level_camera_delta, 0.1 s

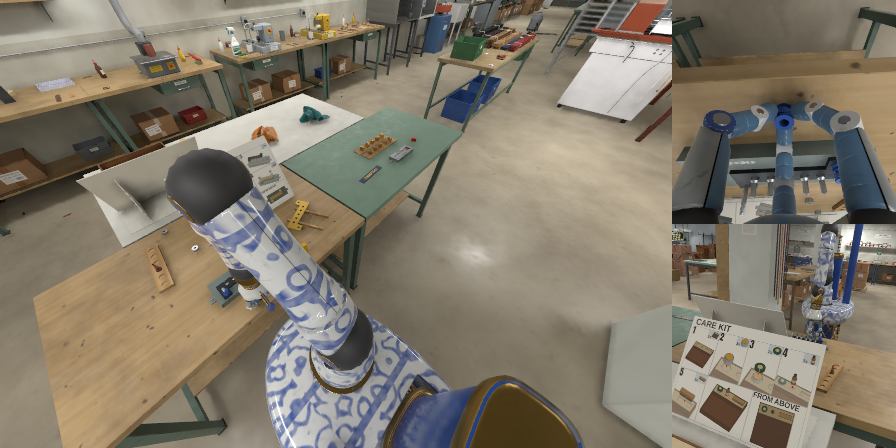R -264 744 311, -14 99 10, -96 -11 -26, 14, tips 0 -16 146, 14 8 146, -11 7 146. Base. Camera 761, 0 76 65, 100 0 0

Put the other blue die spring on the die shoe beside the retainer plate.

R498479504500500500486t500507497i490494495m508494495 B500500500
